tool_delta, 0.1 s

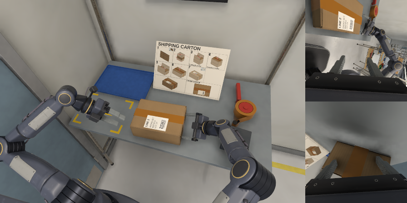R 87 914 517, -65 61 46, -24 40 -88, 110. L -213 682 429, 75 64 -14, 63 -77 -12, 61. Base. Camera 1832, -8 79 60, 99 10 0

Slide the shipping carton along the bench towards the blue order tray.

R468504531503502503500 L500500500 B500500500
